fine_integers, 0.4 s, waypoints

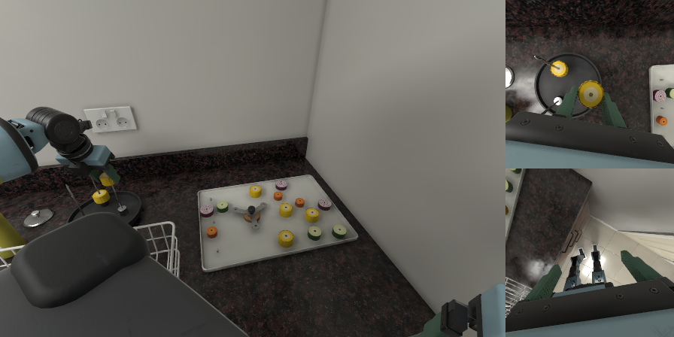R 267 -112 254, 12 0 -99, 0 -100 0, 110. L 268 703 163, 30 18 -93, 53 -85 1, 42. Base. Head 35 34. Camera 77 50 554, 68 47 -56, 57 -82 0
26671,-11193,25386,31356,-11,1922,11000,26796,70267,16281,-28832,-8310,-5315,4212,0,0,0,6092,5946

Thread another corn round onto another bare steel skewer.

26716,-11119,25393,31351,-10,1913,11000,26928,70242,7923,-28759,-8442,-5334,3252,16,-3,-4,6079,5948
